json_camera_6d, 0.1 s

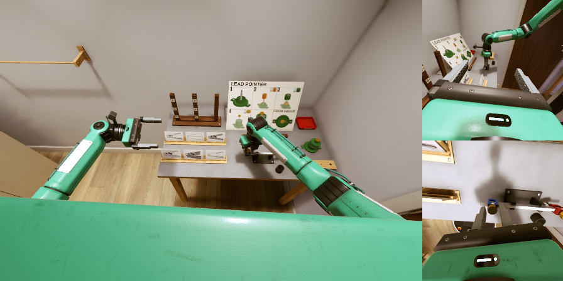R 200 51 933, 0 54 84, 97 -20 13, 31. L -220 -31 711, 100 1 7, 3 87 -49, 110. Base. Camera 912, 0 -54 -84
{"right": {"position": [0.200, 0.051, 0.933], "rotation": [-0.239, -0.817, 0.525, 0.971, -0.202, 0.126], "gripper": 0.031}, "left": {"position": [-0.220, -0.031, 0.711], "rotation": [0.071, -0.492, -0.868, 0.025, 0.871, -0.491], "gripper": 0.110}, "base": [0.000, 0.000, 0.000]}

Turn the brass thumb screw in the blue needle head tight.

{"right": {"position": [0.200, 0.051, 0.933], "rotation": [-0.654, -0.636, 0.410, 0.757, -0.552, 0.350], "gripper": 0.031}, "left": {"position": [-0.221, -0.030, 0.712], "rotation": [0.072, -0.491, -0.868, 0.025, 0.871, -0.491], "gripper": 0.110}, "base": [0.000, 0.000, 0.000]}
